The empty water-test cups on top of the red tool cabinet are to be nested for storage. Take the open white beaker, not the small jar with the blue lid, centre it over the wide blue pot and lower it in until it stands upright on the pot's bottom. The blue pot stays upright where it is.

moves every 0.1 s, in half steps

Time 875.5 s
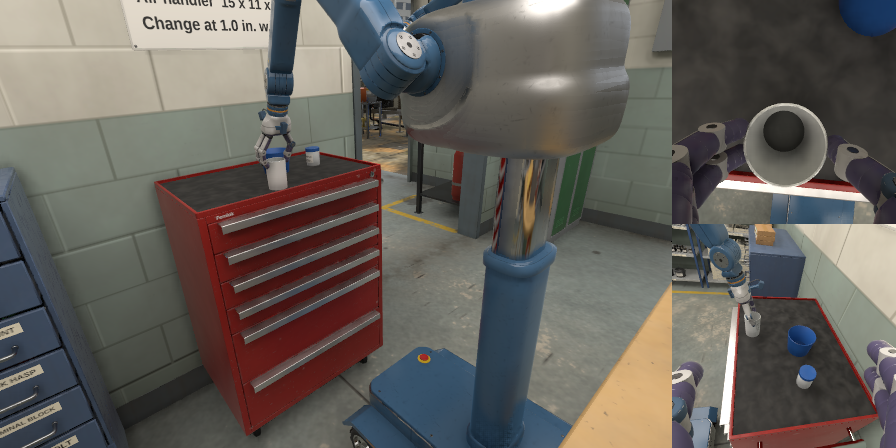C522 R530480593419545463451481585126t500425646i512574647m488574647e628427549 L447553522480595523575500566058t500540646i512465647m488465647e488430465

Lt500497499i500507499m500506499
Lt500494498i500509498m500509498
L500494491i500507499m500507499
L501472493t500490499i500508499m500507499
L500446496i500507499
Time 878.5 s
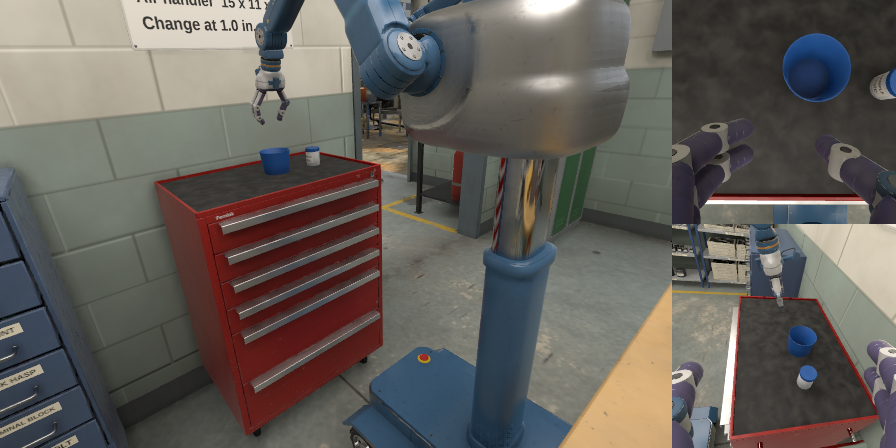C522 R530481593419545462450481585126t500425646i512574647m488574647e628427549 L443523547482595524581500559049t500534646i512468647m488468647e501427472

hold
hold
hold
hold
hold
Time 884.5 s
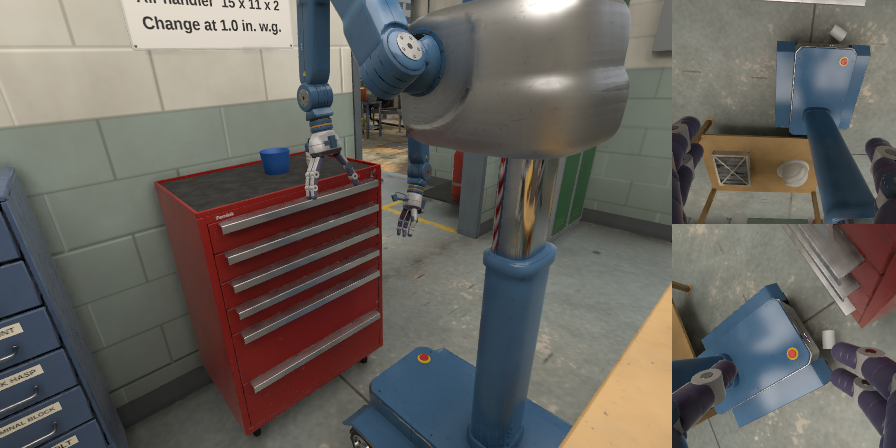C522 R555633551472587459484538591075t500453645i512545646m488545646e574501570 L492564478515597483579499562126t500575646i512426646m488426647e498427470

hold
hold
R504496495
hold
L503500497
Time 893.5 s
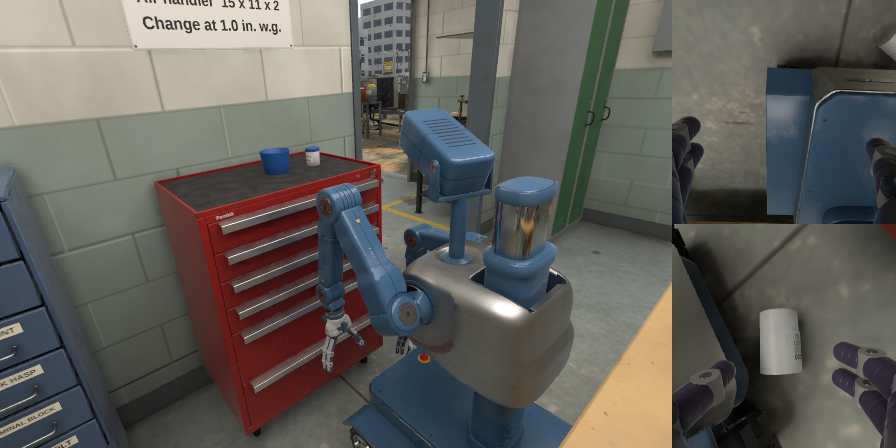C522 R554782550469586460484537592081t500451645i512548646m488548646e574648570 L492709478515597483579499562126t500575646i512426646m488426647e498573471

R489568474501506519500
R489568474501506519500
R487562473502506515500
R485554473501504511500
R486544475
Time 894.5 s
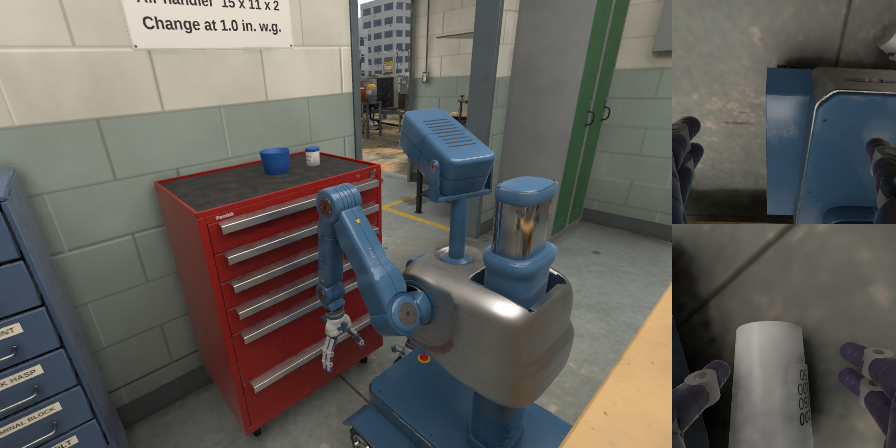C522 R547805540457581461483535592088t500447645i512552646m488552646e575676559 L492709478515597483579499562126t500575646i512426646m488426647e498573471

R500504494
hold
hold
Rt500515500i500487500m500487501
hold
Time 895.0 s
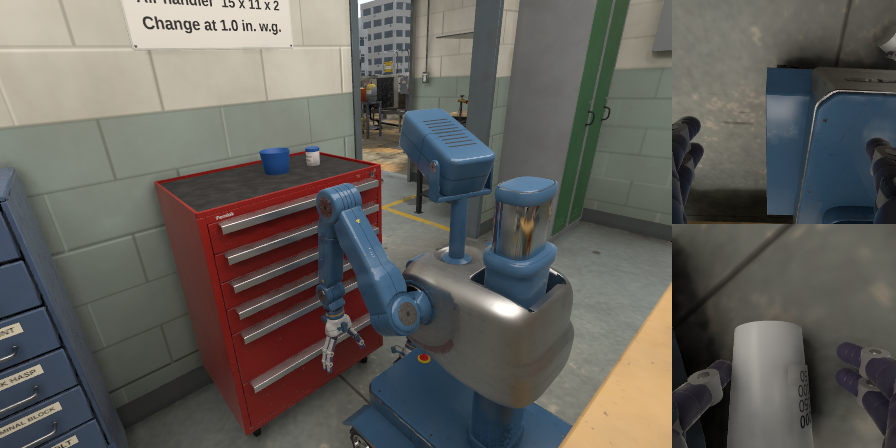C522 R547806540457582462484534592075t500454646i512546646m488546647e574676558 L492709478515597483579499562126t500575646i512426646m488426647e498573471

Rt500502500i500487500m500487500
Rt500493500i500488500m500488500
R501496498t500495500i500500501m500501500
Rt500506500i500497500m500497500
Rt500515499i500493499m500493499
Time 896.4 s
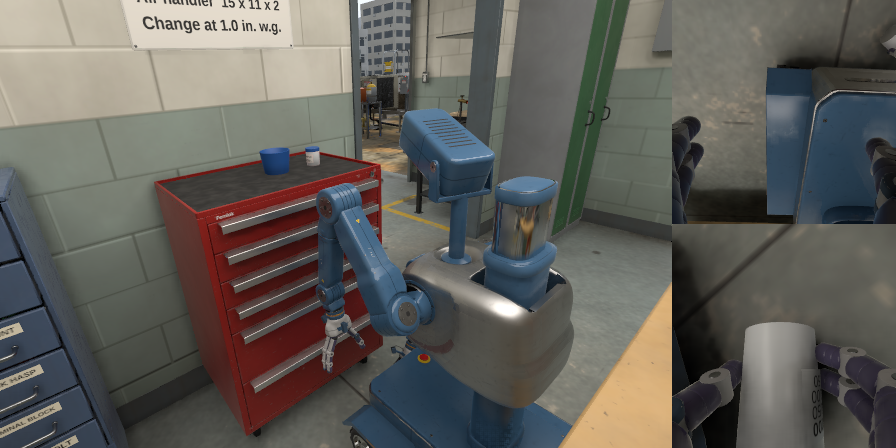C522 R547805540457582462484535592054t500460645i512531646m488532646e575676558 L492709478515597483579499562126t500575646i512426646m488426647e498573471

hold
R501496496
hold
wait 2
R501478502
R504458509
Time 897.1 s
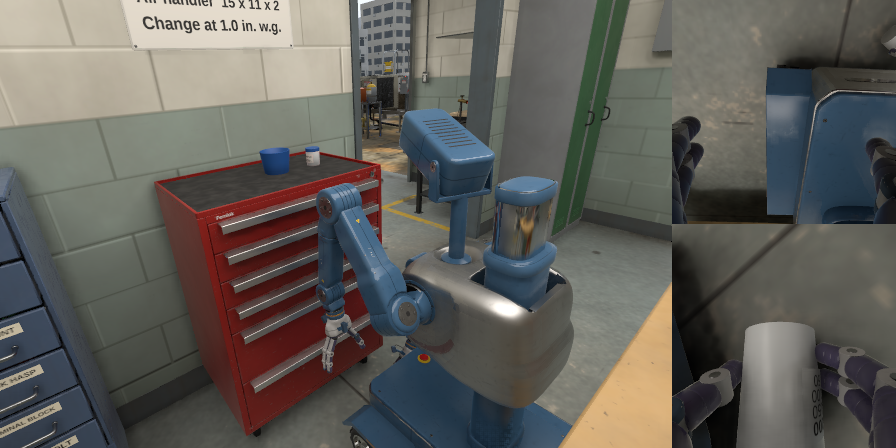C522 R547803540457582462483535592054t500460645i512531647m488532646e574675559 L492709478515597483579499562126t500575646i512426646m488426647e498573471

R504442516498504499500
R506436514492508498500
R506432514485514494500
R506432514481520488500
R505430512477524487500
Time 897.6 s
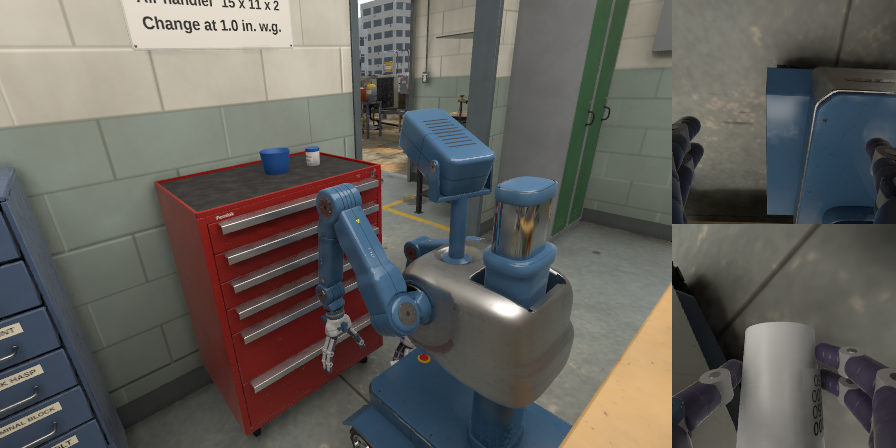C522 R549787545457580458497545589054t500460645i512531647m488532646e574660566 L492709478515597483579499562126t500575646i512426646m488426647e498573471

R507432512477524487500
R507432512477524487500
R507432512477526487500
R507430510477526487500
R508430509477524487500
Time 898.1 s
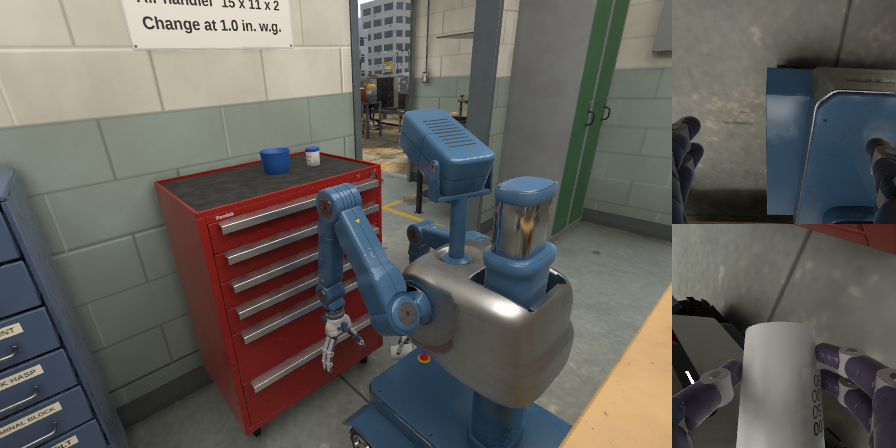C522 R550771548456576453521560577054t500460645i512531647m488532646e578644572 L492709478515597483579499562126t500575646i512426646m488426647e498573471

R508430509477524487500
R507430510475524486500
R507432510477524487500
R507432510477526487500
R508432509477526487500
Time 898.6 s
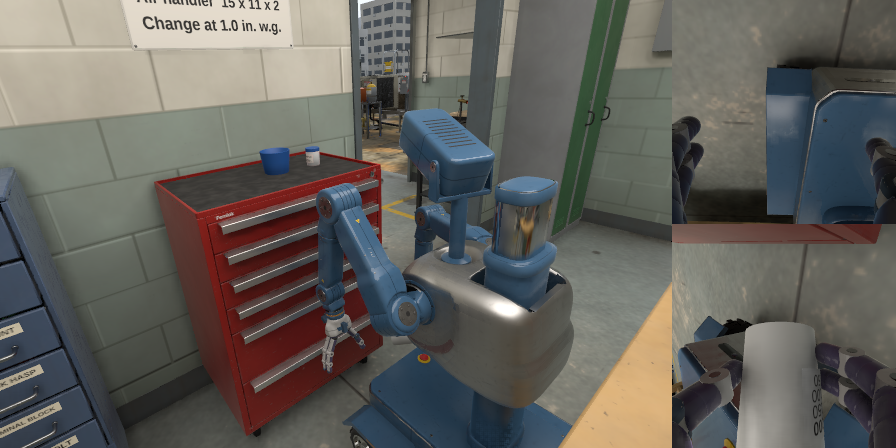C522 R552751551453571447546570554054t500460645i512531647m488532646e586629576 L492709478515597483579499562126t500575646i512426646m488426647e498573471

R508432509477524487500
R508430509477524487500
R507430510477526487500
R507434510477524487500
R508440509479522487500
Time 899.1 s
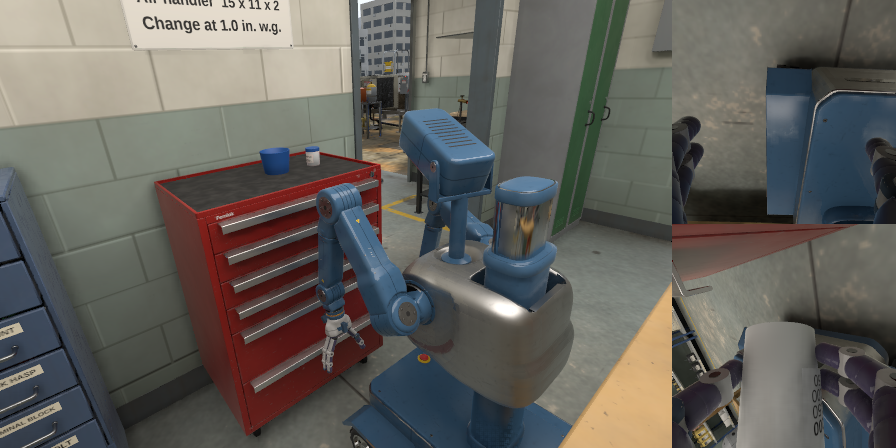C522 R554734554449566444564572527055t500460645i512531647m488532646e599616578 L492709478515597483579499562126t500575646i512426646m488426647e498573471

R508448507482518491500
R507460506485514494500
R504478501491508495500
hold
hold
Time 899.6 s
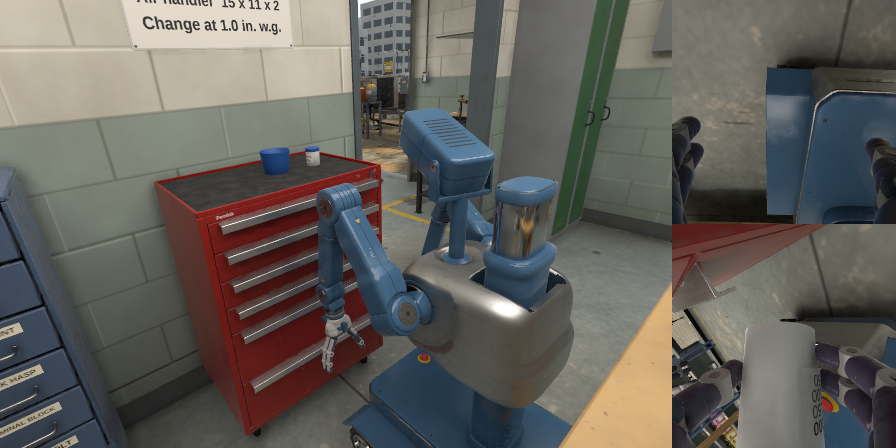C522 R554727554447563443569571515055t500460645i512531647m488532646e606611578 L492709478515597483579499562126t500575646i512426646m488426647e498573471

R502498501
hold
R502494499 L502494499
R502488499e481504501 L502488499e490504514
R502482499e479496502 L501482498e488496513
R502476501e477490501 L501476498e485492514
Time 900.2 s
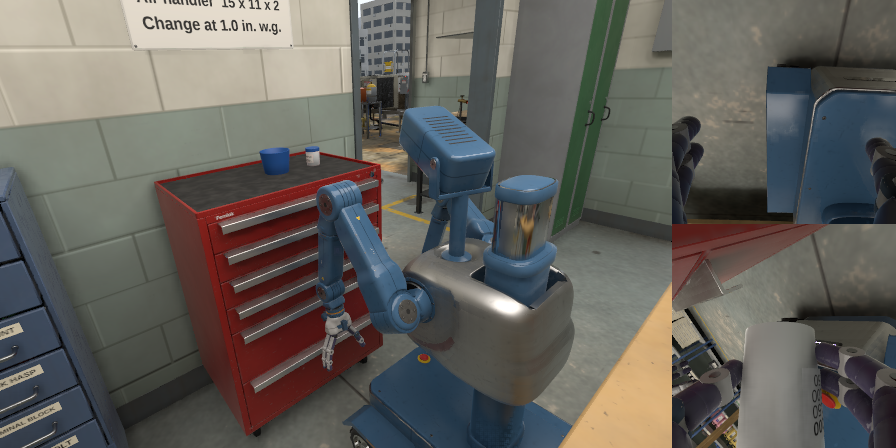C522 R554725554447563443569571515055t500460645i512531647m488532646e606609578 L492707478515597483579499562126t500575646i512426646m488426647e498571471

R502470501e479484502 L501470498e489486516
R502462499e479476502 L502462499e489478516
R502456499e479470500 L502458499e489472516
R502450499e481466501 L501452498e490468512
R502446499e485462500 L501446498e494464507
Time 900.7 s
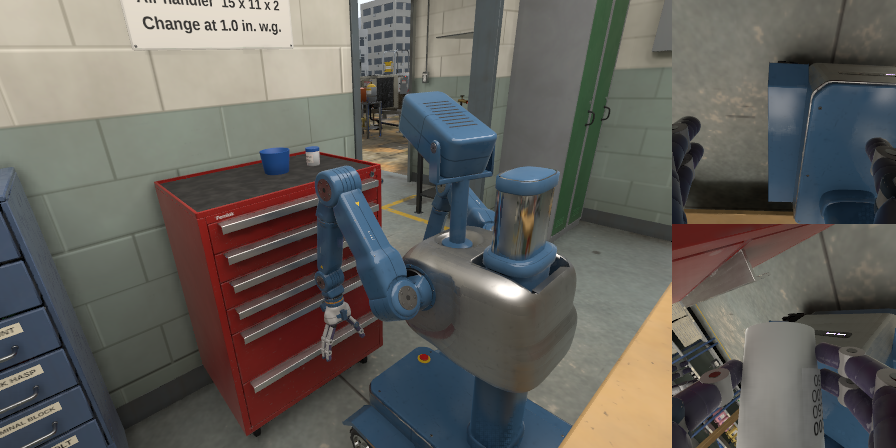C522 R554715555447563443569571515055t500460645i512531647m488532646e607599578 L492697478515597483579499562126t500575646i512426646m488426647e498561471

R502444499e485462500 L502446501e496464507
R502452499e481468501 L502454499e492470512
R502458499e477472501 L501458498e487474515
R502458499e475472501 L501458498e487474515
R502456499e477470501 L500458500e489472516
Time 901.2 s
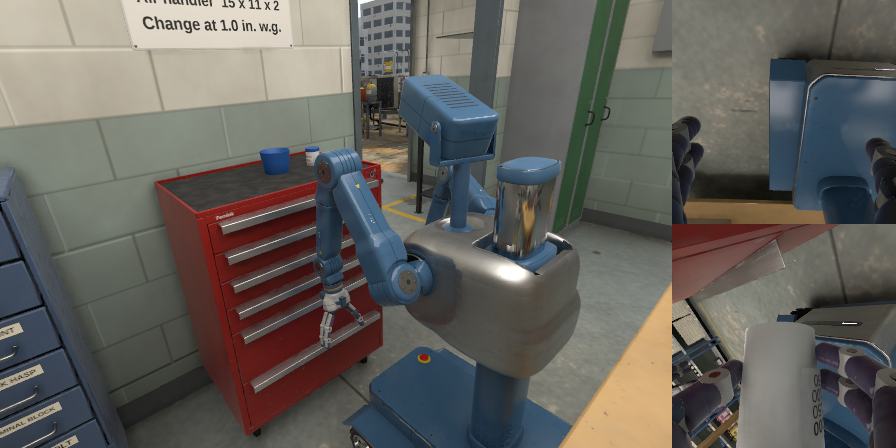C522 R554702555447563443569571515055t500460645i512531647m488532646e608587577 L492684478515597483579499562126t500575646i512426646m488426647e499549469

R502454499e479470502 L502456499e490472514
R502458499e477472501 L502458499e489474516
R502458499e475474501 L501460498e487474517
R502458499e477472501 L501458498e487474515
R502456501i500489497e477472501 L502458499e490474514
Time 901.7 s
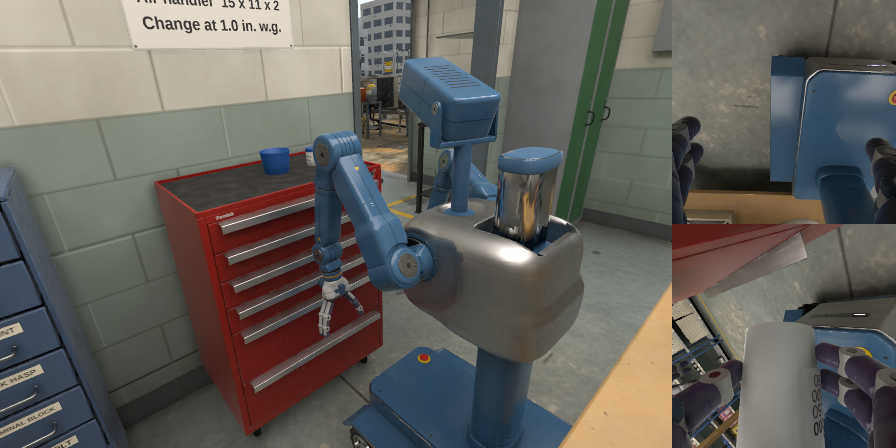C522 R554691554447563443569571515055t500460645i512531647m488532646e608576577 L492673478515597483579499562126t500575646i512426646m488426647e499538469

R502456499e477472501 L502458499e489474516
R504456499e477472501 L501458498e487474517
R504460499e474474503 L501460498e487474517
R502458501e474472503 L502458501e487472517
R502458499e473472500 L502458499e489474518
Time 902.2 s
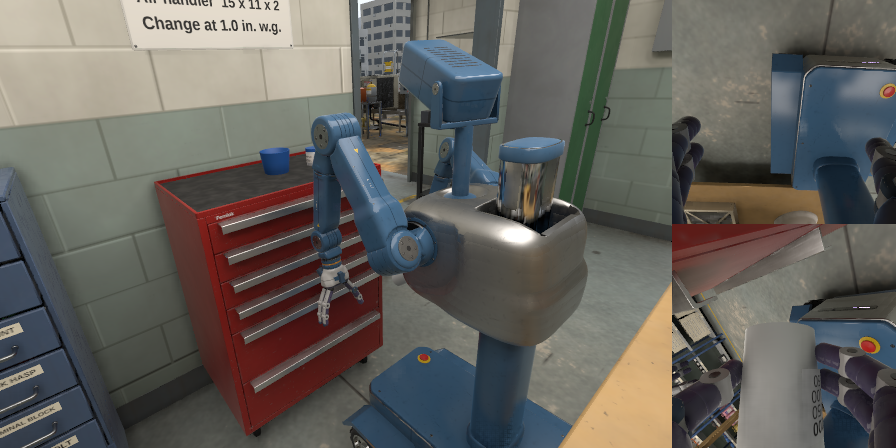C522 R554680555447563443569571515054t500460645i512531646m488532646e608566577 L492662478515597483579499562126t500575646i512426646m488426647e499527470

R502456499e475472501 L501458498e487474515
R502456499e475470501 L501456498e487474515
R502458499e475472501 L502458499e487474515
R504456499e475472501 L502456499e489474516
R504458499e475472501 L502458499e487476517
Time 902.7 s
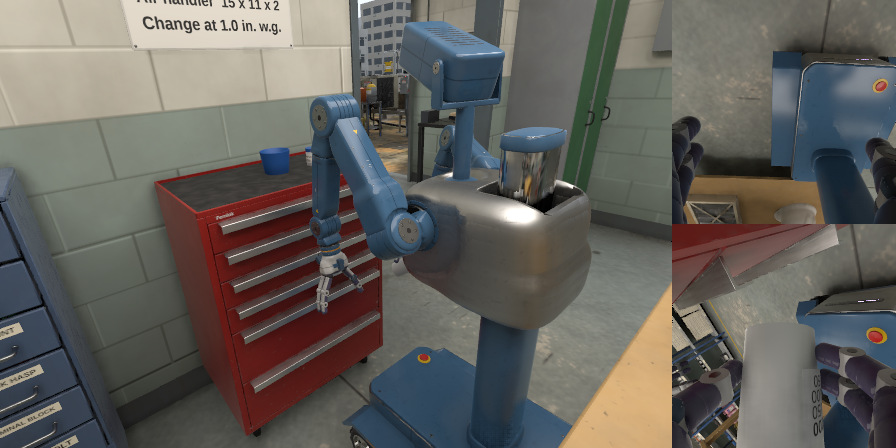C522 R554669555447563443569571515054t500460645i512531646m488532646e608555577 L492651478515597483579499562126t500575646i512426646m488426647e499516469

R502454499e475470501 L501456498e487472515
R502456499e473470500 L501458498e487474515
R502458499e473472500 L502458499e487474517
R504458499e473472500 L502458499e489474518
R504456499e473470500 L502456499e487472517
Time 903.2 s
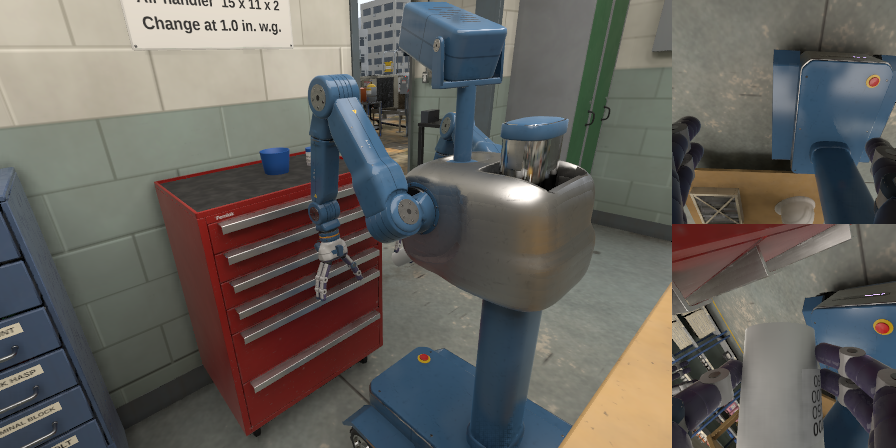C522 R554659555447563443569571515054t500460645i512531646m488532646e608544577 L492641478515597483579499562126t500575646i512426646m488426647e499505469

R504456499e473472500 L503458497e487474517
R502454499e473470500 L503456497e487472515
R502456499e473470500 L501456498e487474515
R504458499e473472500 L501458498e487474517
R504458499e470472502 L502458499e486476519
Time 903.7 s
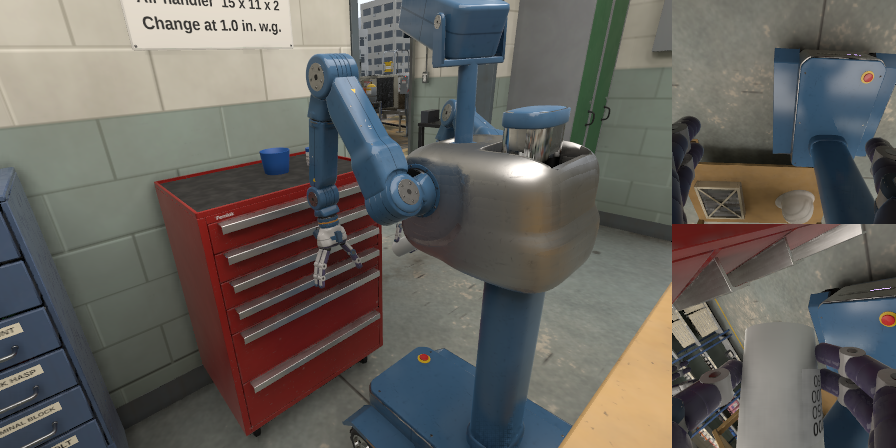C522 R554647555447563443569571515054t500460645i512531646m488532646e609533577 L492629478515597483579499562126t500575646i512426646m488426647e499494469

R504458499e470472502 L502458499e486474519
R502454499e471468500 L502454499e487472517
R502452499e471468500 L501454498e487472515
R503456497e471470500 L503458497e487474517
R504458499e470472502 L502458499e487476517
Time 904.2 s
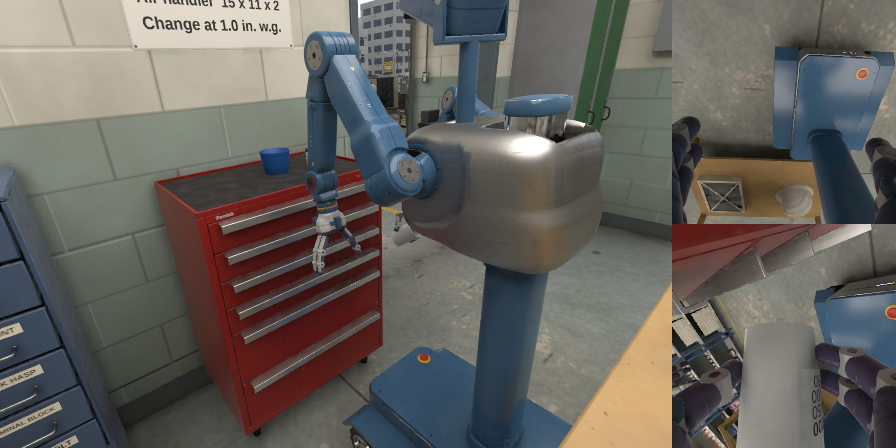C522 R554636554447563443569571515054t500460645i512531646m488532646e608521577 L492618478515597483579499562126t500575646i512426646m488426647e499483469

R504458499e470474502 L502460499e486476519
R504462499e468476501 L501462498e484478520
R505466497e464480502 L501468496e481482524
R504474499e464488502 L502476499e481490524
R502480499e466496501 L502482499e486498521
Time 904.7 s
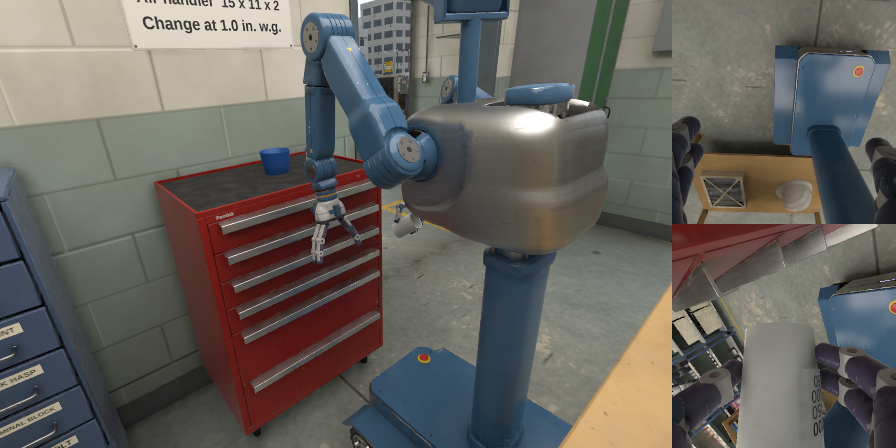C522 R554628555447563443569571515054t500460645i512531646m488532646e608512578 L492610478515597483579499562126t500575646i512426646m488426647e498474471

R502488499e469504499 L502488499e489506516
hold
hold
hold
R504496499 L502496499
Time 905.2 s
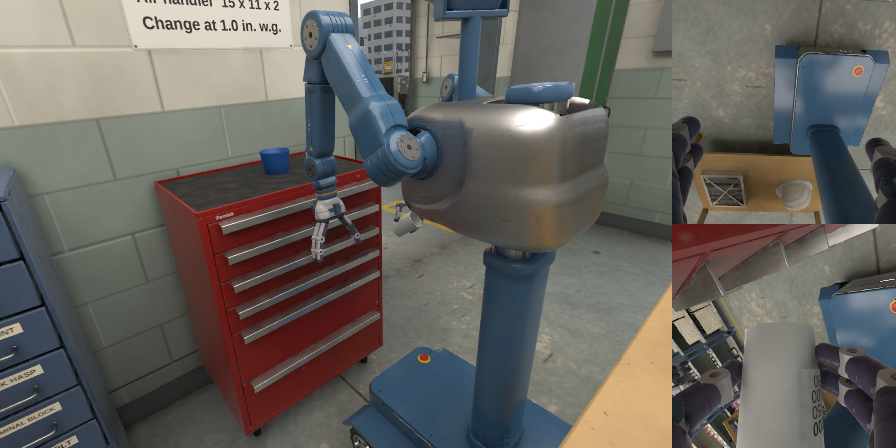C522 R554627555447563443569571515054t500460645i512531646m488532646e607511578 L492609478515597483579499562126t500575646i512426646m488426647e498473471

R504488499e471504500 L502490499e487506517
R505476497e471492500 L503478497e485496516
R505464497e468480501 L501466496e485482516
R504456499e471470500 L501456496e487474515
R504446499e473462498 L502446499e493466510
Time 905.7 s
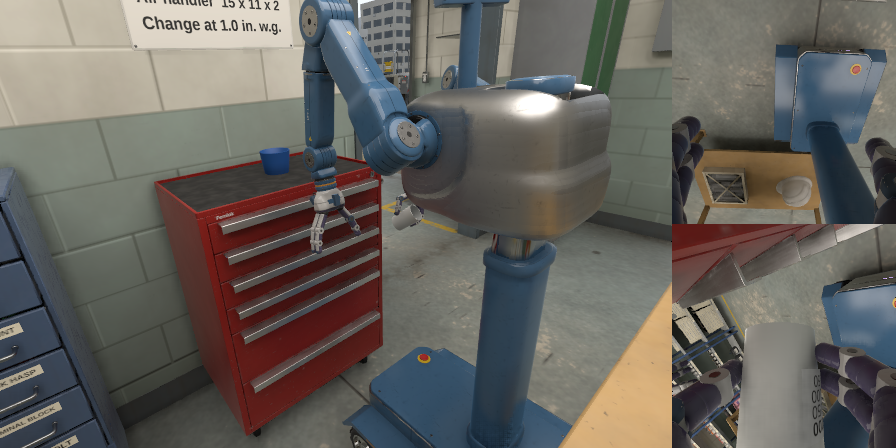C522 R554619555447563443569571515054t500460645i512531646m488532646e608505578 L492601478515597483579499562126t500575646i512426646m488426647e498466470

R504442499e476460497 L502444499e495464509
R504450499e473466498 L503450497e490470512
R504454499e469470499 L503454497e487472515
R502456499e466470501 L502456499e487474517
R504458499e466472501 L501460498e486476521
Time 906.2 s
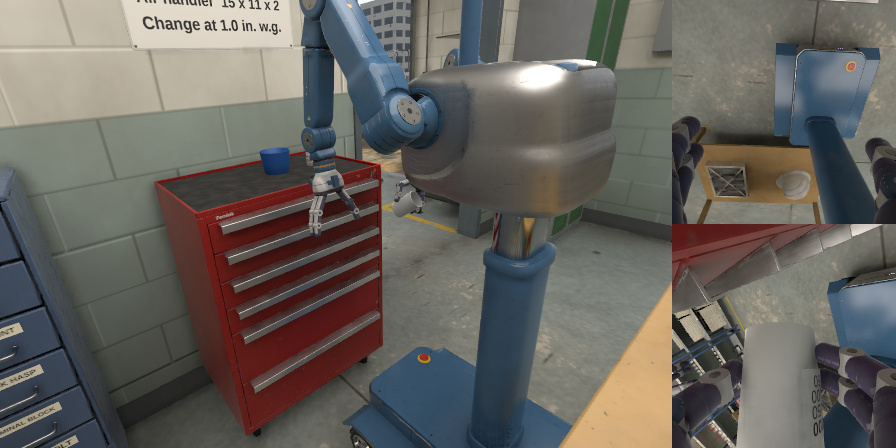C522 R554607555447563443569571515054t500460645i512531646m488532646e609492577 L492589478515597483579499562126t500575646i512426646m488426647e499454469

R505456497e466472501 L502458499e486476519
R505458497e466472501 L503458497e484476518
R504458499e466474501 L503458497e486476519
R504458499e466472501 L502458499e486476519
R504458499e466472501 L502458499e486476519
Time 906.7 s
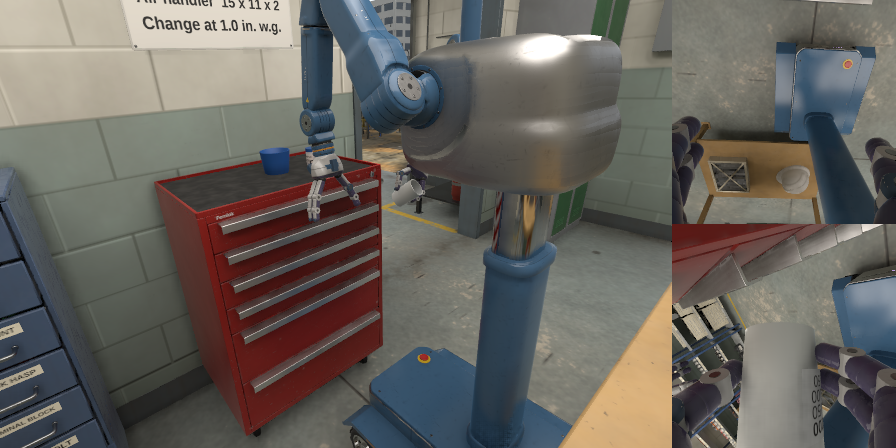C522 R554596555447563443569571515054t500460645i512531646m488532646e609481577 L492578478515597483579499562126t500575646i512426646m488426647e499443469

R505456497e466470501 L502456499e487474517
R505456497e466472501 L503458497e485476516
R504458499e466472501 L501460496e484478518
R504460499e465474500 L501460496e484478518
R504462499e464476502 L502462499e485480523
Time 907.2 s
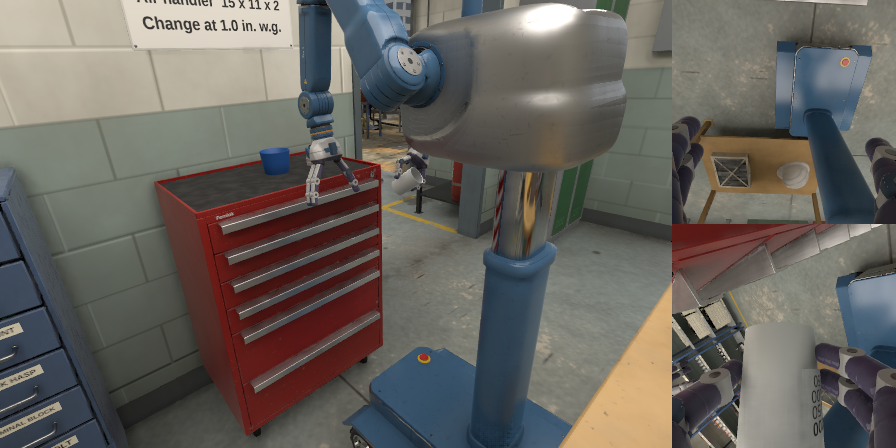C522 R554585555447563443569571515054t500460645i512531646m488532646e609471577 L492567478515597483579499562126t500575646i512426646m488426647e499432469

R505468497e460480503 L502468499e481484528
R505480497e458494502 L502482499e479498527
hold
L503498497
hold
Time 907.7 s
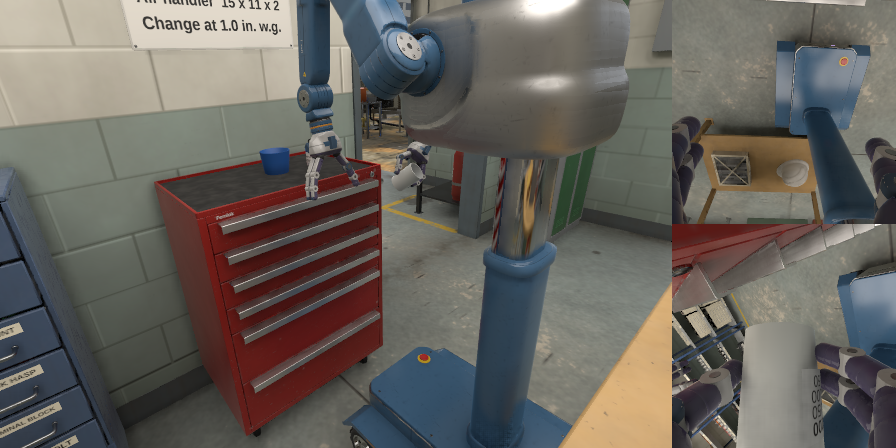C522 R554582555447563443569571515054t500460645i512531646m488532646e608466578 L492564478515597483579499562126t500575646i512426646m488426647e498428471

R506496500
hold
E505497
E525484
E557465
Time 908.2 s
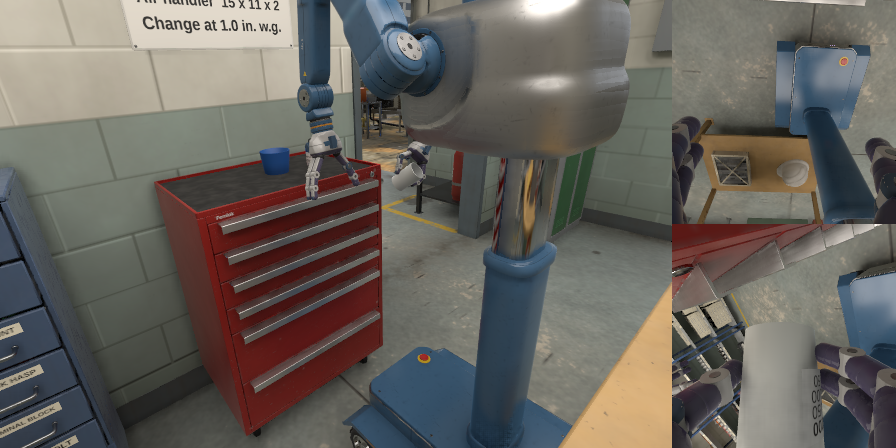C522 R554582555447563443569571515054t500460645i512531646m488532646e608466578 L492564478515597483579499562126t500575646i512426646m488426647e498427471

E591444
E615430
E622425
E611432
E582449
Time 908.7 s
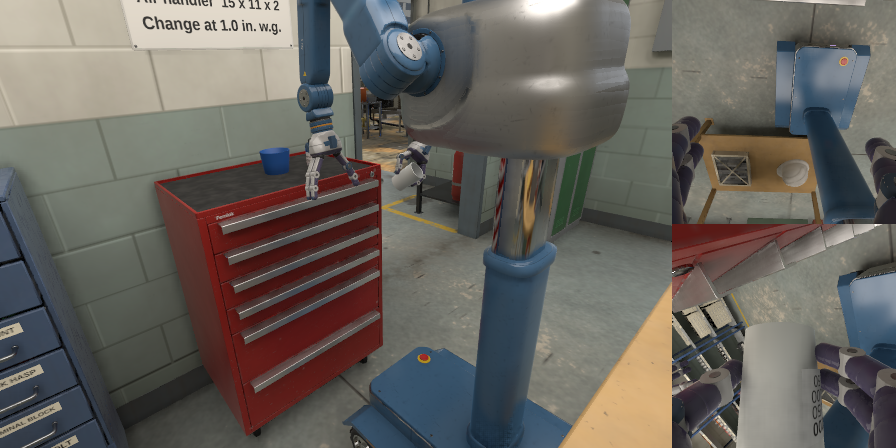C522 R554582555447563443569571515054t500460645i512531646m488532646e608466578 L492564478515597483579499562126t500575646i512426646m488426647e498427471

hold
hold
hold
hold
hold
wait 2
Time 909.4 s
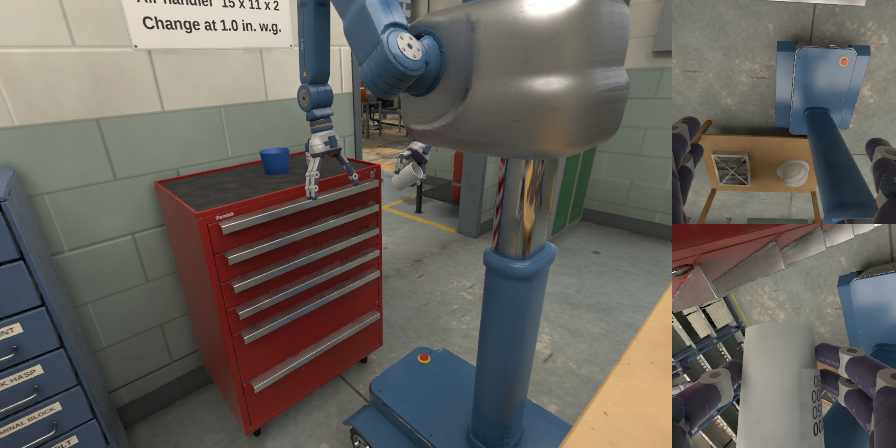C522 R554582555447563443569571515054t500460645i512531646m488532646e608466578 L492564478515597483579499562126t500575646i512426646m488426647e498427471

R502474499495508496500
R497448502488514491500
R493426504481520488500
R492418505477524486500
R483414506477526486500
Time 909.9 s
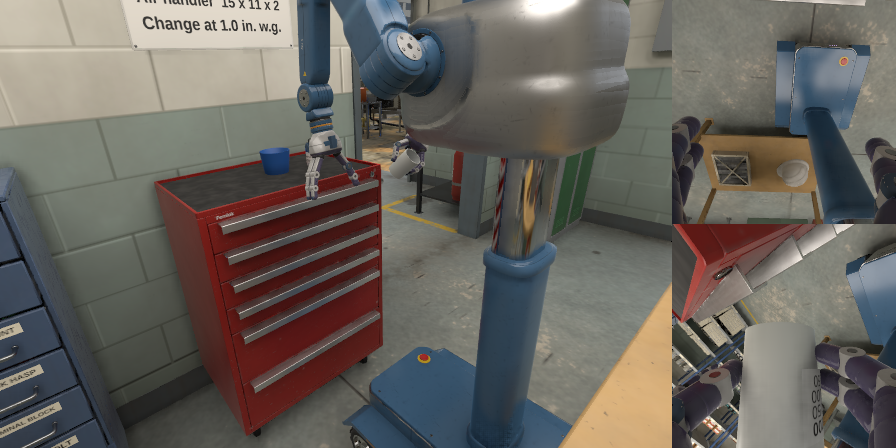C522 R552569556444560443575566497054t500460645i512531646m488532646e616458575 L492564478515597483579499562126t500575646i512426646m488426647e498427471

R473416505476526484500
R457422503474526485500
R446430503474526485500
R434442501475526487500
R426456499477526486500
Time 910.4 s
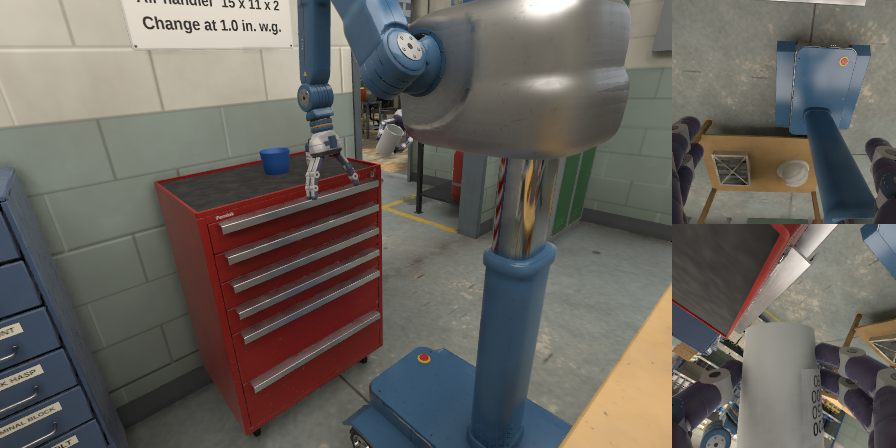C522 R538550557439556444579551466054t500460645i512531646m488532646e609444567 L492564478515597483579499562126t500575646i512426646m488426647e498427471

R418470497477528486500
R414480495475528487500
R411492494475528487500
R411500494475526487500
R412506491475526487500
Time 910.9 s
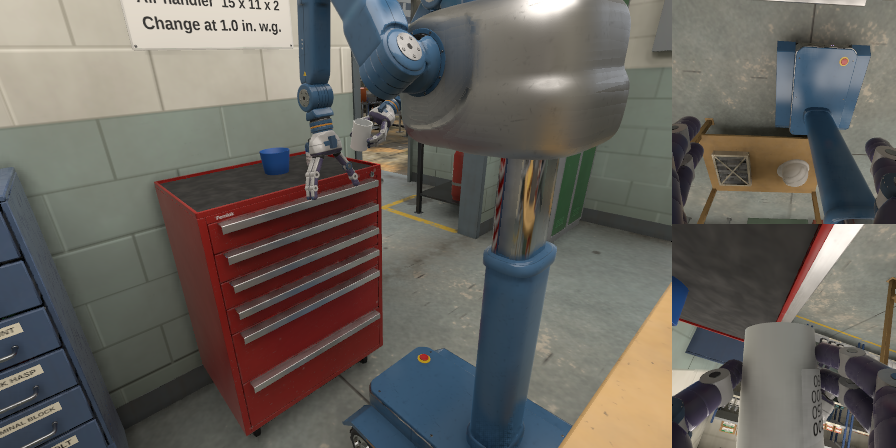C522 R515546557434554447573530439054t500460645i512531646m488532646e582442555 L492564478515597483579499562126t500575646i512426646m488426647e498427471

R412506491475526487500
R411508489475528487500
R411508489476526489500
R411510489480522491500
R411518489486516492500
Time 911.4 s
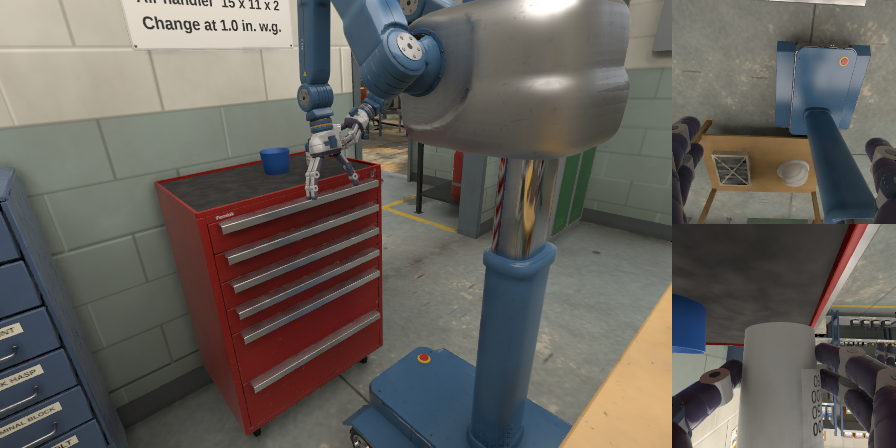C522 R491548555429551452560507420054t500460645i512531646m488532646e563449544 L492564478515597483579499562126t500575646i512426646m488426647e498427471

R418530490492510495500
R425542490
R441548492
R458550493
R477548493
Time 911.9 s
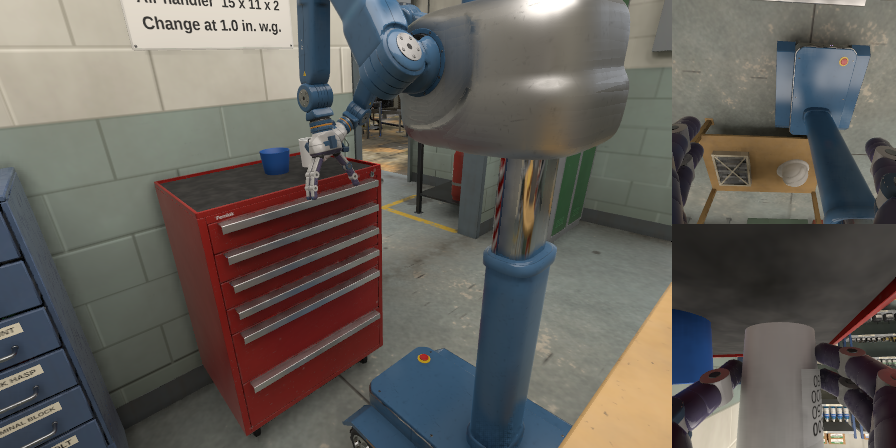C522 R473559554429551453557503418054t500460645i512531646m488532646e553463542 L492564478515597483579499562126t500575646i512426646m488426647e498427470

R490542492
R499530494
R503520493
R503510493
hold
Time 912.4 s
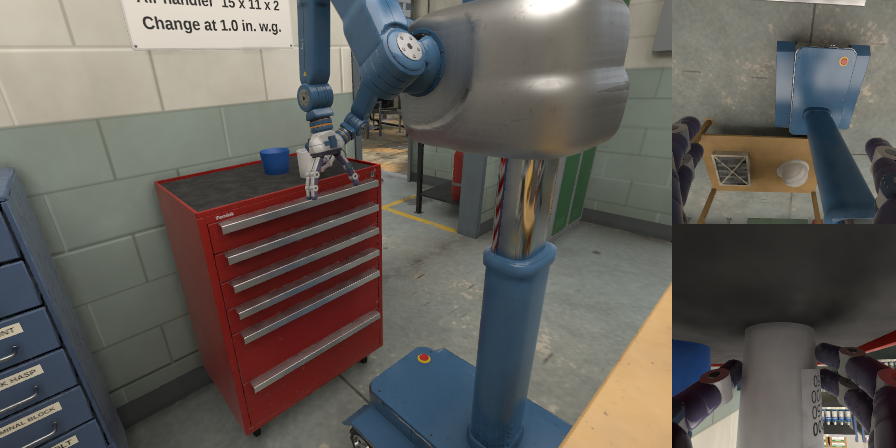C522 R471567554428551453556503417054t500460645i512531646m488532646e551470544 L492564478515597483579499562126t500575646i512426646m488426647e498427470

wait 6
Rt500507500i500495499m500494499
Rt500501500i500499500m500499500
Rt500498500i500502500m500502500
Rt500496500i500504500m500504500
R502498492t500490500i500514500m500514500
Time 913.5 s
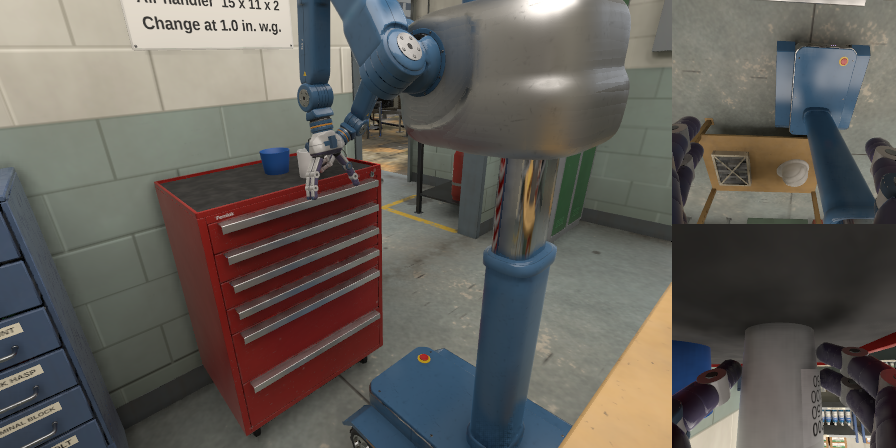C522 R471567554428552453556503417061t500457645i512534646m488535646e551470544 L492564478515597483579499562126t500575646i512426646m488426647e498427470

Rt500484500i500520500m500519500
Rt500491500
R505496492i500509500m500508500
hold
R503496493
hold
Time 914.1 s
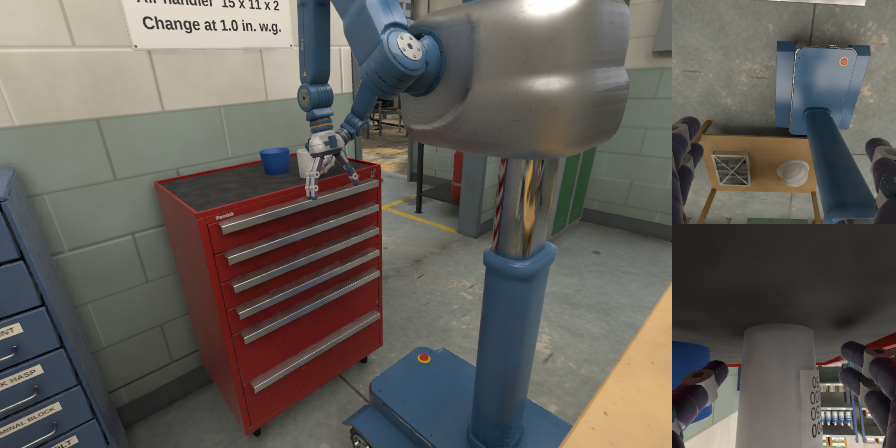C522 R471567554428552453556503417090t500446646i512553647m488553647e551470544 L492564478515597483579499562126t500575646i512426646m488426647e498427470

hold
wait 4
L495486508504504502500
L484462524510510505500
R513490499 L475440544516516507500
R532476510 L469424557521522508500
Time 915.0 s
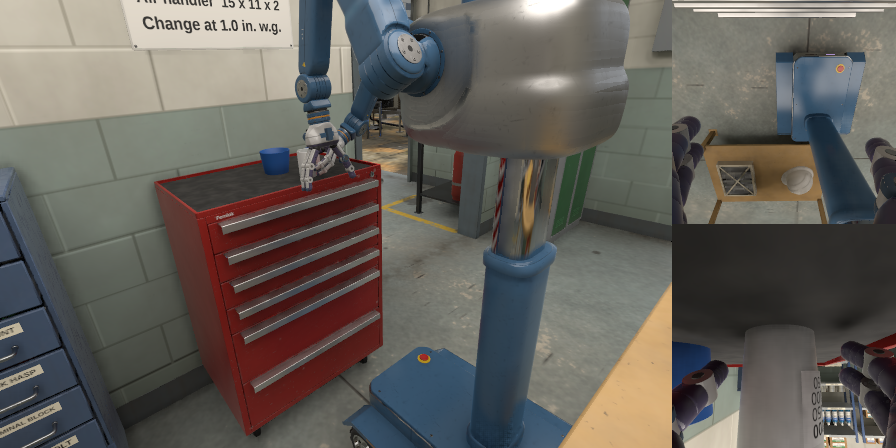C522 R472567554428552453556503417090t500446646i512553647m488553647e552470544 L489557484511599488583497556126t500575646i512426646m488426647e504423466

R551462525 L467422568524526509500
R568450538 L468426577525526510500
R582446545 L468434586525526510500
R588444547 L470442592525526510500
R592444546 L473452597525526510500
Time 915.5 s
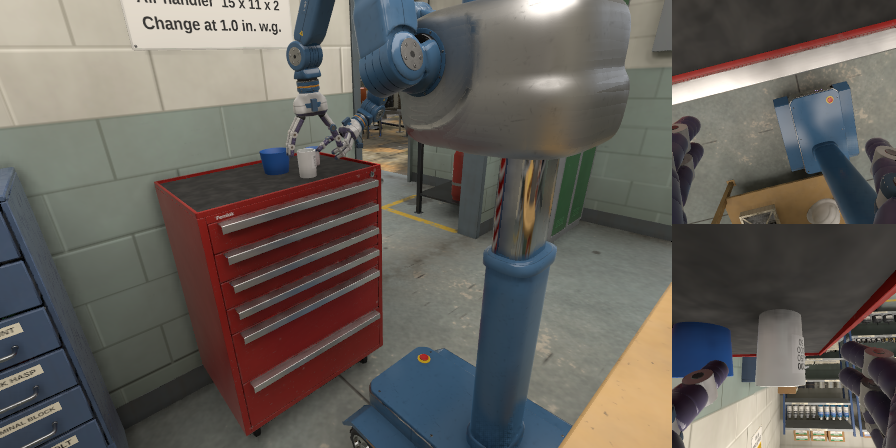C522 R490555565428551453556503417090t500446646i512553647m488553647e564457553 L479539505502600509594495534126t500575646i512426646m488426647e516417459

R594444545 L475462600524524509500
R594444545 L478472605524526509500
R590448543 L481482606525526510500
R582454541 L483492605522522510500
R572460536 L483504602519518507500
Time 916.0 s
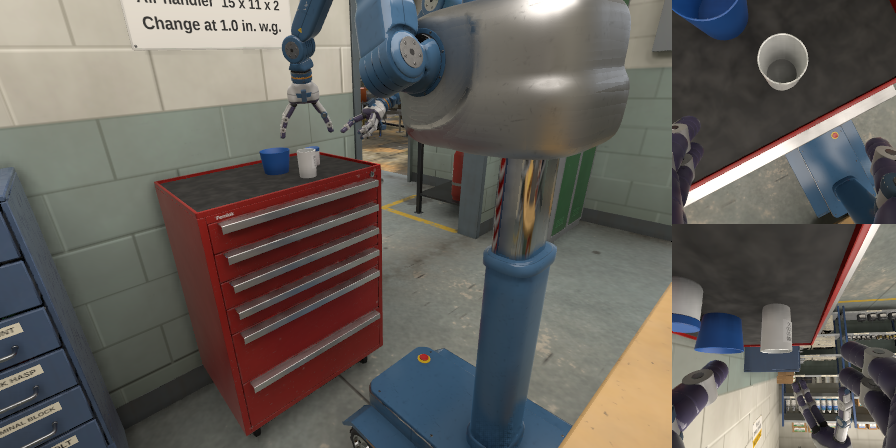C522 R512541577428551453556503417090t500446646i512553647m488553647e589446562 L472533534498596529599499512126t500575646i512426646m488426647e518421469

R550472523 L486516591512510504500
R524486511 L489528573
L494528546
L499516517502500499500
hold
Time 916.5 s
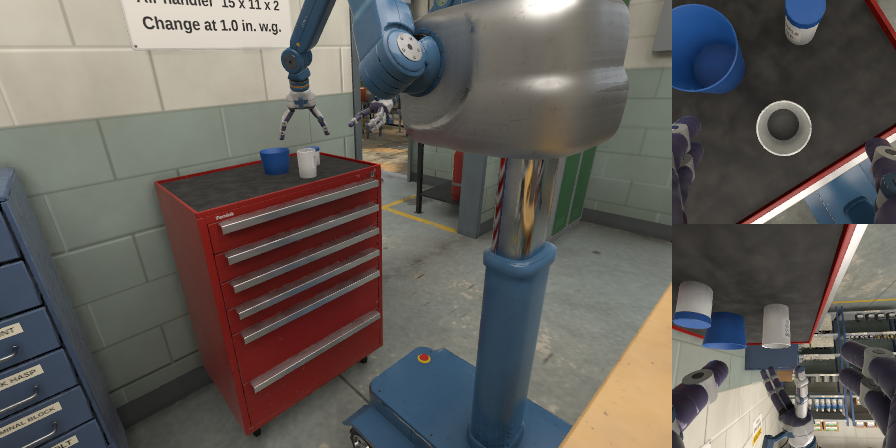C522 R518538580428551453556503418090t500446646i512553647m488553647e597444564 L468538551498594533600500507126t500575646i512426646m488426647e514428480

hold
hold
hold
hold
R503498501
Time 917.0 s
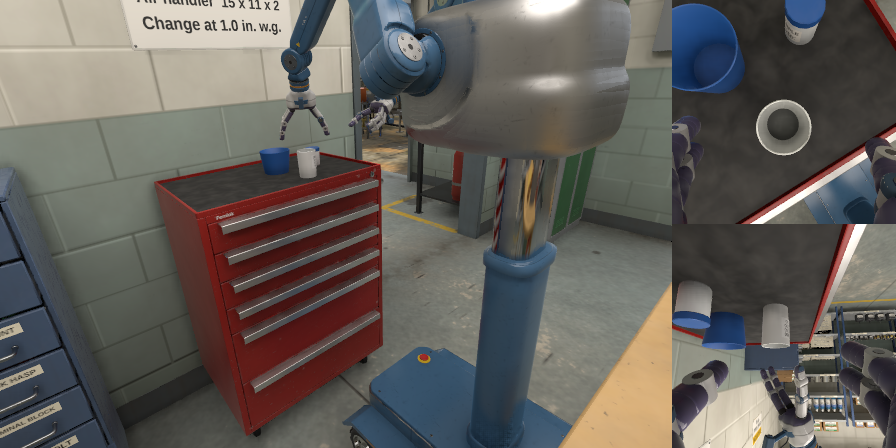C522 R518538580428551453557503418090t500446646i512553647m488553647e597444564 L469537550498594534600500507126t500575646i512426646m488426647e514428480

R504498500
hold
hold
L506522501t500488500i500512500m500512500
L506548506
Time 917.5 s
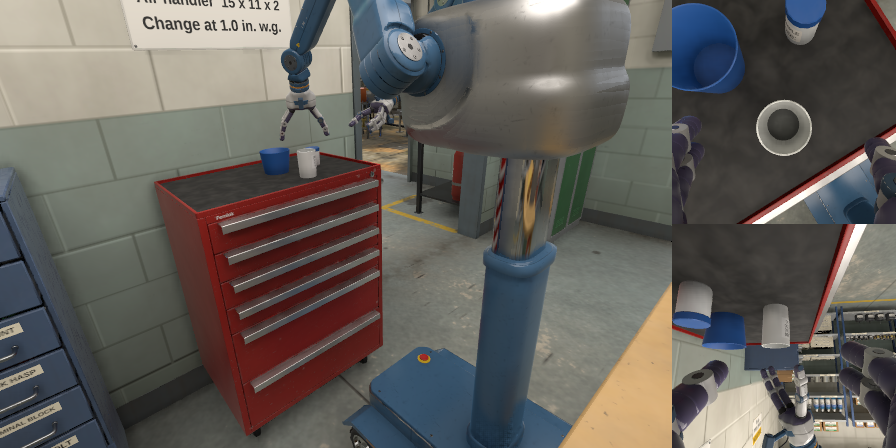C522 R519538580428551453557503418090t500446646i512553647m488553647e597444564 L469539551497594534600500508125t500572646i512430647m488430647e513429481

L506556506t500490500i500511500m500511500
L506548506t500493499i500511499m500511499
L508538502t500494500i500511500m500511500
L509528499t500494500i500512500m500511500
L508520497t500493500i500512500m500512500
